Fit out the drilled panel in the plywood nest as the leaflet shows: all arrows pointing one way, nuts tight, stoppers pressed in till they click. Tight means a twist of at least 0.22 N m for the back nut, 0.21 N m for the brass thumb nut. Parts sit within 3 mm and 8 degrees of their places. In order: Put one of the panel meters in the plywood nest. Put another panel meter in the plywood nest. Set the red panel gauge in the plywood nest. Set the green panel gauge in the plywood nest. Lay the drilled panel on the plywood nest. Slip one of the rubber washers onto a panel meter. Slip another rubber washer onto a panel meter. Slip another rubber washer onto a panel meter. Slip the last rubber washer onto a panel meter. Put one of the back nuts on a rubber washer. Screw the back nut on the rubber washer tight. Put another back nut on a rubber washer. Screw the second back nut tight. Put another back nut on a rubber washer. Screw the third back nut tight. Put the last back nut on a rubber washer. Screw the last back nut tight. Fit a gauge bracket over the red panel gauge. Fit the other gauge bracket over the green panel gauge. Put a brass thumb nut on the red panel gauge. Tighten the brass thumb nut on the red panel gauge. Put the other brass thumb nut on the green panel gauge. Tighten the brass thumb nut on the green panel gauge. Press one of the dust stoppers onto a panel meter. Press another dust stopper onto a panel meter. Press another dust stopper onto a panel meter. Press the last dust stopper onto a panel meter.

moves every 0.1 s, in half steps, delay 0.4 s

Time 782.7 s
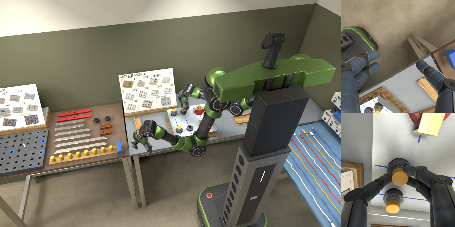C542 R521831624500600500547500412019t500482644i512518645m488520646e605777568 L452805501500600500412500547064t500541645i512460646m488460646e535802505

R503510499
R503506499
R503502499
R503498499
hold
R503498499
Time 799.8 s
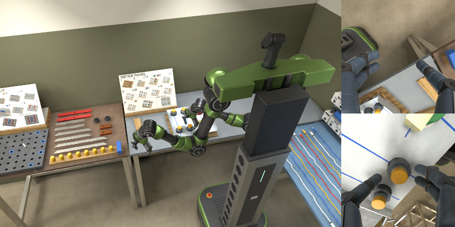C542 R530830578500600500577500436059t500461645i512538647m488537646e625796546 L452805501500600500412500547064t500541645i512460646m488460646e535802505

R503488499
R503470499
R508442507502500504500
R518412520505500507500
R531390539506500513500
R541378552507500516500
R544380556508500518500
R542388555509500517500
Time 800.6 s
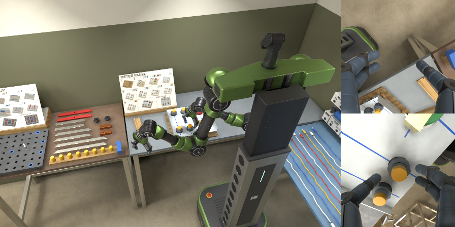C542 R530827578500600500577500436059t500461645i512538647m488538646e624795547 L452805501500600500412500547064t500541645i512460646m488460646e535802505

R535408546508500514500
R526430534506500510500
R519456523503500506500
R510476511
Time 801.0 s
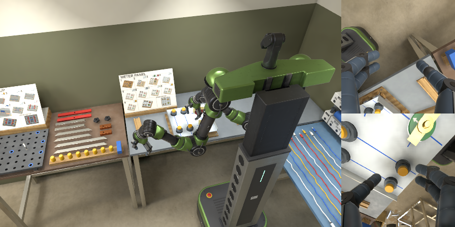C542 R535809585492600504577509436059t500461645i512538647m488538646e626796549 L452805501500600500412500547064t500541645i512460646m488460646e535802505

R507490504
hold
hold
hold
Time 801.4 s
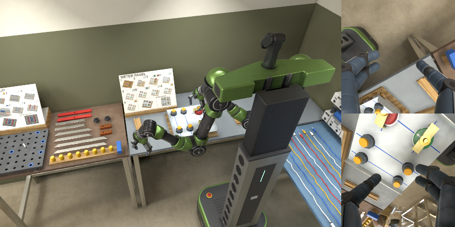C542 R539797592485599507576516437059t500461645i512538647m488538646e626795551 L452805501500600500412500547064t500541645i512460646m488460646e535802505

hold
hold
hold
hold
